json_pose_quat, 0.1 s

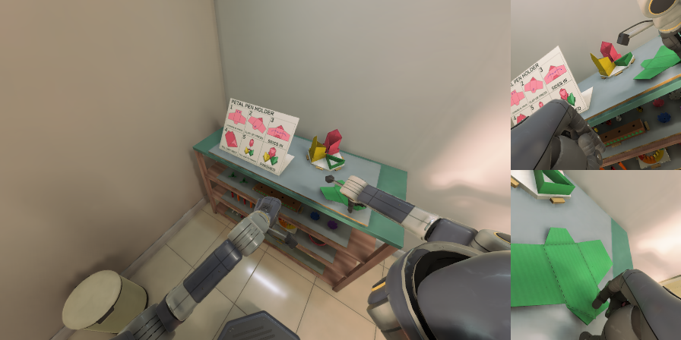R 429 -534 35, -12 -10 -99, 45 -89 4, 21, tips 15 22 124, 15 71 126, 6 44 74, -10 40 66, -21 39 60. L 425 -172 114, 22 -26 -94, -77 54 -33, 0, tips 21 -44 80, 17 -48 125, 6 -43 75, -10 -40 66, -22 -39 59. Base. Camera 113 -22 674, 70 -17 -70, -23 -97 0
{"right": {"position": [0.429, -0.534, 0.035], "rotation": [0.037, 0.970, 0.228, -0.069], "gripper": 0.021, "thumb": [0.015, 0.022, 0.124], "index": [0.015, 0.071, 0.126], "middle": [0.006, 0.044, 0.074], "ring": [-0.010, 0.040, 0.066], "little": [-0.021, 0.039, 0.060]}, "left": {"position": [0.425, -0.172, 0.114], "rotation": [0.036, -0.449, 0.877, -0.169], "gripper": 0.000, "thumb": [0.021, -0.044, 0.080], "index": [0.017, -0.048, 0.125], "middle": [0.006, -0.043, 0.075], "ring": [-0.010, -0.040, 0.066], "little": [-0.022, -0.039, 0.059]}, "base": [0.000, 0.000, 0.000]}

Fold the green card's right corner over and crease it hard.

{"right": {"position": [0.424, -0.528, 0.053]}, "left": {"rotation": [0.036, -0.449, 0.877, -0.170], "middle": [0.006, -0.044, 0.074], "ring": [-0.010, -0.041, 0.066]}}
